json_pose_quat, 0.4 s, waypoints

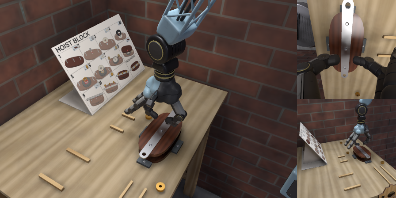R 574 186 104, -1 0 -100, 96 29 -1, 29, tips 0 -27 158, 30 120 161, 0 25 160, -30 124 157. Camera 160 645 688, 56 -54 -63, -68 -73 2
{"arm": {"position": [0.574, 0.186, 0.104], "rotation": [0.003, -0.596, -0.803, 0.003], "gripper": 0.029, "thumb": [0.000, -0.027, 0.158], "index": [0.030, 0.120, 0.161], "middle": [0.000, 0.025, 0.160], "ring": [-0.030, 0.124, 0.157]}}

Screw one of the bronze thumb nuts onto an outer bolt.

{"arm": {"gripper": 0.129, "thumb": [0.000, -0.083, 0.178], "index": [0.030, 0.124, 0.157], "middle": [0.000, 0.079, 0.180]}}
